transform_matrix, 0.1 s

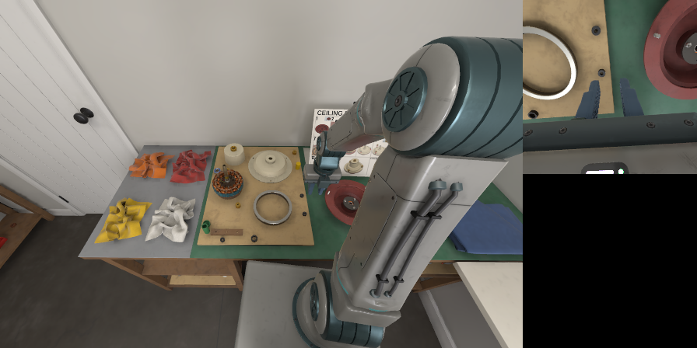R 417 6 141, 0 0 -100, 10 -100 0, 26. Base. Camera 0 158 717, 64 7 -77, 10 -99 0
matrix: 0.995 0.095 -0.002 0.417 0.095 -0.995 -0.003 0.006 -0.002 0.003 -1.000 0.141; gripper: 0.026
base: 0.000 0.000 0.000

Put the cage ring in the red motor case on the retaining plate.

matrix: 0.995 0.096 -0.001 0.414 0.096 -0.995 0.001 0.046 -0.001 -0.001 -1.000 0.119
